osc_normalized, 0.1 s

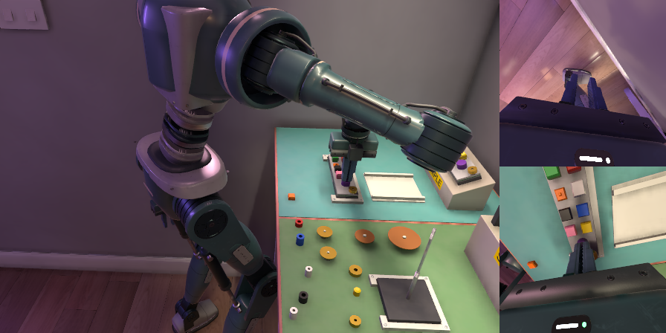R 310 -234 852, 0 0 -100, 82 -58 0, 3. L -7 319 404, -2 -1 -100, 100 1 -2, 21. Base. Camera -357 -784 1454, 45 69 -57, 84 -54 1

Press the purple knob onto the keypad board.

[0.000, 0.001, -0.032, 0.000, 0.000, 0.000, 0.88, 0.000, 0.000, 0.000, 0.000, 0.000, 0.000, 0.63, 0.000, 0.000, 0.000]
